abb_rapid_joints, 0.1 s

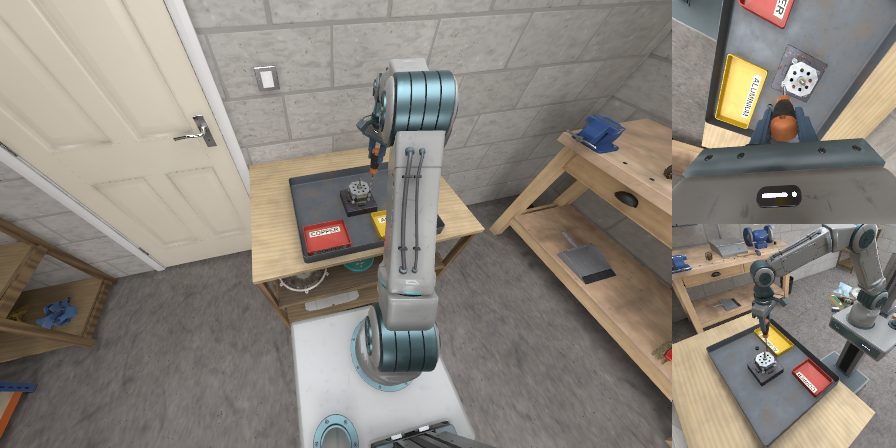R joints 11 35 -5 78 4 68 42, 624 -143 271, -1 1 -100, 85 52 0, 31. Torso joints 553. Base. Camera -4 134 757, 60 -13 -79, -21 -98 0
MoveAbsJ [11.2,34.6,-5.0,78.2,3.7,67.8,41.7], vmax, fine, tool0;
g_MoveTo 30.9;
Set_torso [552.7];
Set_base [0.0,0.0,0.0];

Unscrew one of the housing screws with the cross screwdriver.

MoveAbsJ [7.8,34.4,-10.2,78.7,6.5,67.7,69.8], vmax, fine, tool0;
g_MoveTo 0.1;
